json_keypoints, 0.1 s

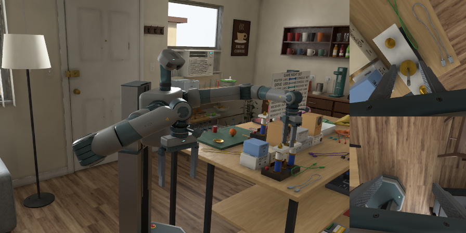R 285 -545 233, 0 0 -100, -63 -78 0, 128. L 725 178 189, 0 0 -100, 53 -85 0, 56. Base. Camera 535 -1494 712, -26 93 -24, 96 28 3
{"right": {"points": [285.0, -544.0, 353.2, 331.6, -487.0, 233.0, 238.5, -602.1, 233.4]}, "left": {"points": [724.7, 178.3, 308.7, 744.7, 145.8, 188.7, 704.5, 210.7, 188.7]}, "base": [0.0, 0.0, 0.000]}

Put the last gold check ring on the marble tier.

{"right": {"points": [284.9, -544.0, 353.2, 331.5, -487.1, 232.9, 238.4, -602.1, 233.5]}, "left": {"points": [724.5, 177.9, 318.8, 744.6, 145.3, 198.8, 704.3, 210.1, 198.7]}, "base": [0.0, 0.1, 0.000]}
